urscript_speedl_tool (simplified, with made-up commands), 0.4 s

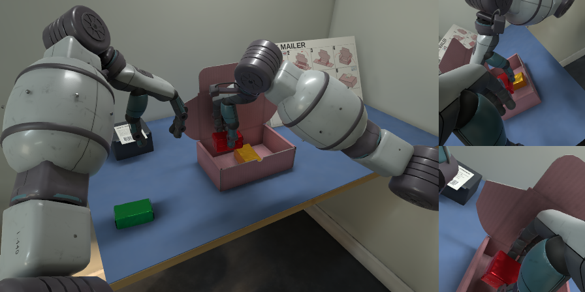R 19 418 706, 0 100 0, -36 0 93, 40, tips 23 24 154, 29 85 155, 6 84 155. L -137 343 583, 0 100 1, -85 0 -53, 61, tips 21 -17 153, 30 -99 155, 6 -99 154. Base. Camera 541, 0 54 84, 100 0 0

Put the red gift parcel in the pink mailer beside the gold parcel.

right: speedl(in_tool([-0.001, 0.003, 0.138, 0.00, 0.00, 0.00]), a=5)
right: rq_move(201)
right: set_thumb([0.000, 0.000, 0.000])
right: set_index([0.000, 0.000, 0.000])
right: set_middle([0.000, 0.000, 0.000])
left: speedl(in_tool([0.000, 0.000, 0.000, 0.00, 0.00, 0.00]), a=5)
left: rq_move(123)
left: set_thumb([0.000, 0.000, 0.000])
left: set_index([0.000, 0.000, 0.000])
left: set_middle([0.000, 0.000, 0.000])
set_base([0.000, 0.000, 0.000])
